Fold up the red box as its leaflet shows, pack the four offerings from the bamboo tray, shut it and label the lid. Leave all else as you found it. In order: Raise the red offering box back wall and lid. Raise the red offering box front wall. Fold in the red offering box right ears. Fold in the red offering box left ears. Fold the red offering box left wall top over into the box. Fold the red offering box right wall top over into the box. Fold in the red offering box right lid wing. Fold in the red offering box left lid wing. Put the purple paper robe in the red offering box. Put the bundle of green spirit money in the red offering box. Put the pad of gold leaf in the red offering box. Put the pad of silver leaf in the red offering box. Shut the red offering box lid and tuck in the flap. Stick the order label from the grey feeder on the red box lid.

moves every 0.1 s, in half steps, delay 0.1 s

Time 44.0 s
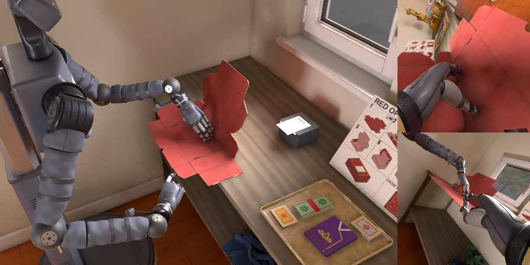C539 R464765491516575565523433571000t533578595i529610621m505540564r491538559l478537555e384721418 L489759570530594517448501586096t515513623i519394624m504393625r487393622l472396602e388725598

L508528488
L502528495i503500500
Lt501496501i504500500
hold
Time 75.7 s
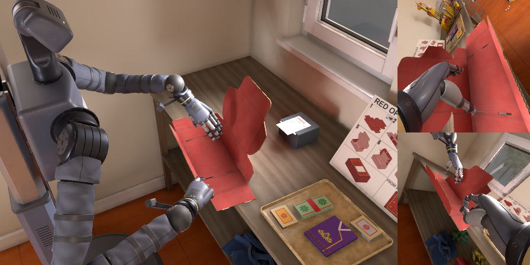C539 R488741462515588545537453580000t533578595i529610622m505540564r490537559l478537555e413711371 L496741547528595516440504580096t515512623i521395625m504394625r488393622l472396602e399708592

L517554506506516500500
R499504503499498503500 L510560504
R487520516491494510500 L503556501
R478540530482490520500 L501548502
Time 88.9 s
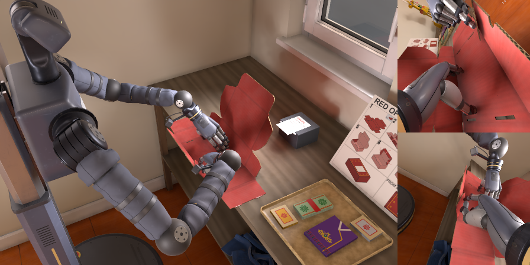C539 R497753499491599511469486594000t533578595i529612621m505540564r490537559l478537555e473712404 L502759549530593519441503581096t516511622i521400626m504394625r488393622l472396602e401713586

R530430484503510503500
R551450460509522505500i500499500
R572478439511534506500i499499501
R588502428514540507500
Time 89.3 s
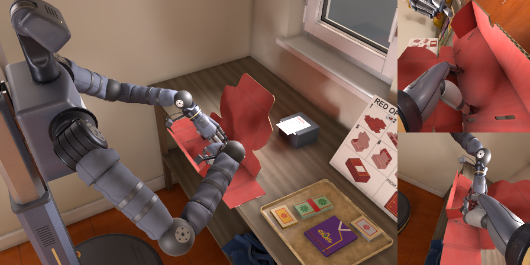C539 R503739495491598515477483596000t533578595i529611621m505540564r490537559l478537555e475707399 L502759549530593519441503581096t516511622i521400626m504394625r488393622l472396602e401713586

R599522435519538503500
R604538448520534496500
R608552468522530491500
R611560486523524488500
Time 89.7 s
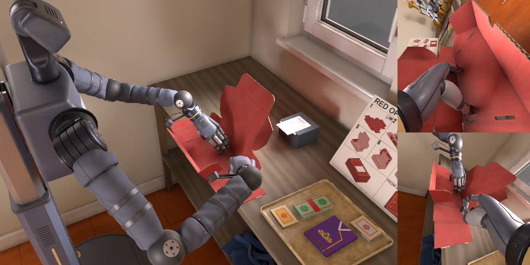C539 R522741481496595530504470595000t533578595i529610622m505540564r490537559l478537555e469707391 L502759549530593519441503581096t516511622i521400626m504394625r488393622l472396602e401713586

R606562511520516490500
R594558536512508493500
R574550561509504496500
R548542571
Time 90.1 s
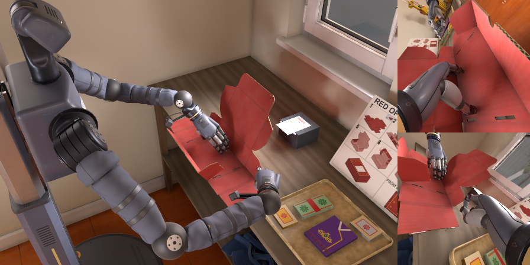C539 R544753482506590544514456589000t533578595i528610622m505540564r490537559l478537555e472713405 L502759549530593519441503581096t516511622i521400626m504394625r488393622l472396602e401713586

R501528562
R461512543496502500500
R431502517487510501500e461514434
R418494500480514504500i501501499
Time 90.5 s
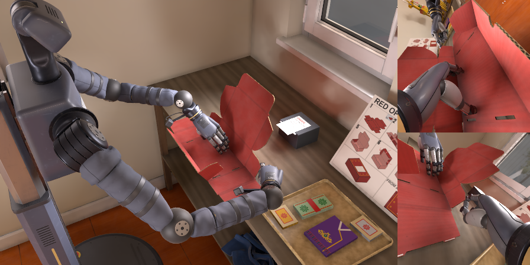C539 R545758494508589545515455588000t533578595i528610622m505540564r490537559l478537555e473716415 L502759549530594519441503581096t516511622i521400626m504394625r488393622l472396602e401713586

R416492510478518509500i502501499
R422490531478522511500i502500499
R435490548480524514500 L497536508
R451490556481528518500
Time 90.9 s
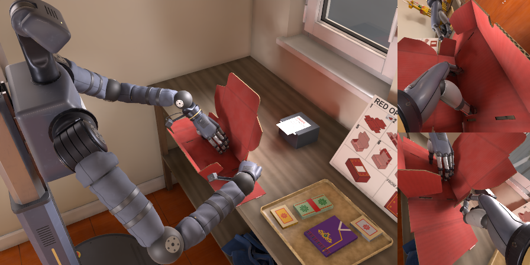C539 R527756495508595529529470591000t533578595i528610621m505540564r490537559l478537555e468714400 L502759549530593519441503581096t516511622i521400626m504394625r488393622l472396602e401713586

R470490566484530519500i501499500
R486490572484530519500
R504492576484530515500i501499501
R517494569486530512500
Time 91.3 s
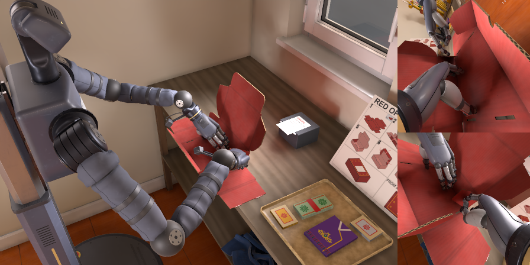C539 R519753508500599516551486585000t533578595i529608621m505540564r490537559l478537555e469719410 L502759549530593519441503581096t515511622i521400626m504394625r488393622l472396602e401713586

R515496543490520508500
R510494515i501503499
R504464500500500500500i500504499
R504430494501498502500i500505499
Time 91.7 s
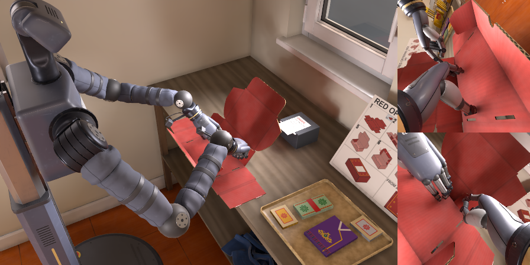C539 R520751517497600509563495577000t533578595i530607622m505540564r490537559l478537555e471720424 L502759549530593519441503581096t516511622i521400626m504394625r488393622l472396602e401713586

R519432471510496513500i500503499
R540456443520490529500i499501499
R561488415528486543500i499499500e509478451
R573516408535486549500i499499500e506484472
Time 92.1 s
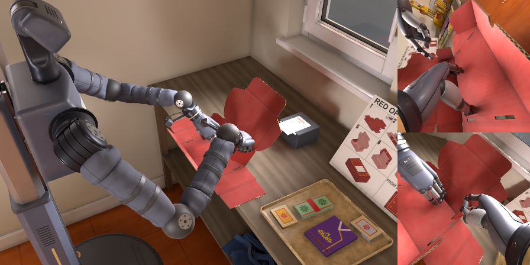C539 R523738510487598516561495579000t533578595i530611621m505540564r490537559l478537555e475715418 L502759549530593519441503581096t515510622i521399626m504394625r488393622l472396602e401713586

R569548440532488543500
R558570479524490533500i500499500
R543574506516492524500
R534568514509494516500
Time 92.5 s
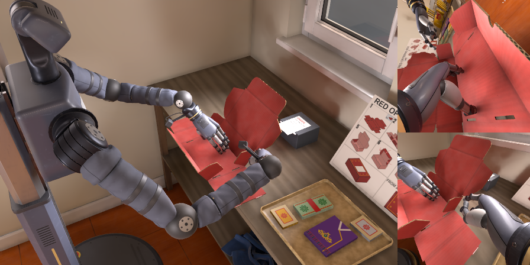C539 R535745498456583534555495584000t533578595i529610621m505540564r490537559l478537555e478712420 L502759549530593519441503581096t515511622i521400626m504394625r488393622l472396602e401713586

R528564517505496513500
R517554526504496511500
R496536549503498507500
R477514556
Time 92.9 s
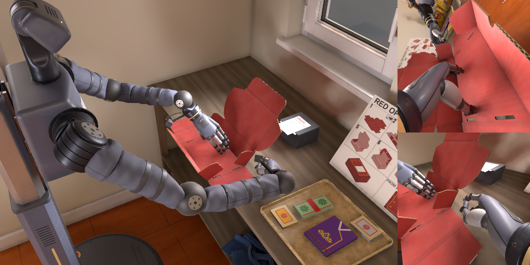C539 R540757501446575538552495585000t533578595i529610621m505540564r490537559l478537555e484707435 L502759549530593519441503581096t515511622i521400626m504394625r488393622l472396602e401713586

R465488536
R465474503500500500500
R475474471
R494478448499498498500
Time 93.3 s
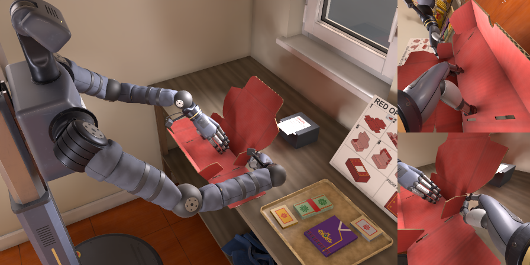C539 R532755508445575538552495586000t533578595i528610621m505540564r490537559l478537555e480713433 L502759549530593519441503581096t515511622i521400626m504394625r488393622l472396602e401713586

R522478431497494493500i501499501
R529464432491484482500
R511434448484472465500
R484420472481464454500
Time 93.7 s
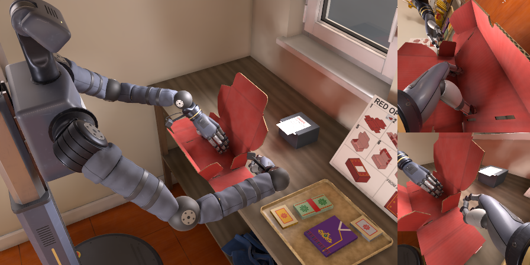C539 R534748495449580532546494588000t533578595i529610621m505540564r490537559l478537555e480712423 L502759549530593519441503581096t515511622i521400626m504394625r488393622l472396602e401713586

R464430497481462447500
R455448518483464447500
R450462535487464447500
R447470545490464448500
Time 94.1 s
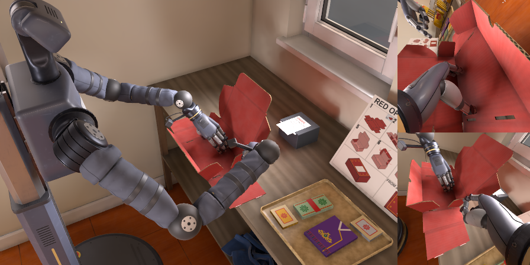C539 R528733491479597510519494598000t533578595i529610622m505540564r490537559l478537555e480708413 L502759549530593519441503581096t515511622i521400626m504394625r488393622l472396602e401713586

R446474548489464446500
R455482539491470456500
R479492523496484480500
hold
